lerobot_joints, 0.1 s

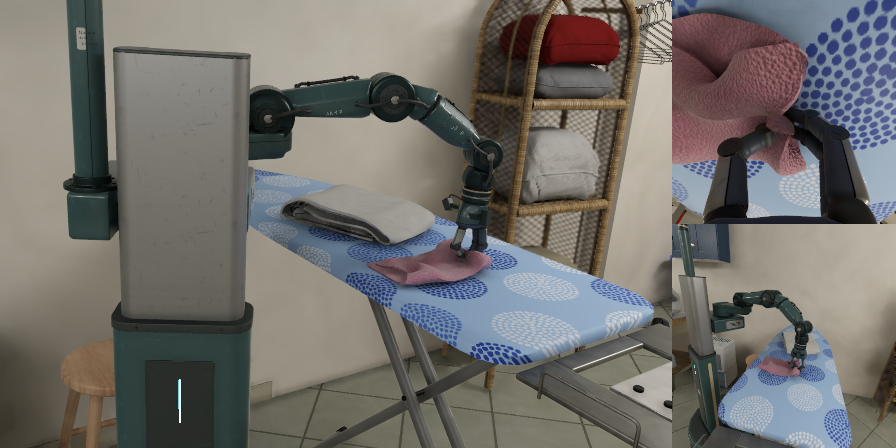R joints 59 26 72 54 -1 57 -26, 169 -548 916, -2 5 -100, 53 -85 -5, 0, tips 0 -6 117, 10 8 121, -10 6 120. Torso joints 788. Camera -1167 -163 1385, 95 -8 -29, -6 -100 6
{"j1.pos": 58.8, "j2.pos": 25.7, "j3.pos": 71.7, "j4.pos": 53.7, "j5.pos": -1.4, "j6.pos": 57.2, "j7.pos": -25.7, "grip.pos": 0, "thumb_x.pos": 0.0, "thumb_y.pos": -5.6, "thumb_z.pos": 117.2, "index_x.pos": 9.7, "index_y.pos": 8.3, "index_z.pos": 120.7, "middle_x.pos": -9.7, "middle_y.pos": 6.4, "middle_z.pos": 119.8, "t1.pos": 787.8}

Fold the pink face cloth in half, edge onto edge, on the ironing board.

{"j1.pos": 58.8, "j2.pos": 25.8, "j3.pos": 71.8, "j4.pos": 53.8, "j5.pos": -1.3, "j6.pos": 57.1, "j7.pos": -25.7, "grip.pos": 0, "thumb_x.pos": 0.0, "thumb_y.pos": 13.2, "thumb_z.pos": 105.3, "index_x.pos": 9.7, "index_y.pos": -11.5, "index_z.pos": 110.7, "middle_x.pos": -9.7, "middle_y.pos": -9.4, "middle_z.pos": 111.0, "t1.pos": 787.7}
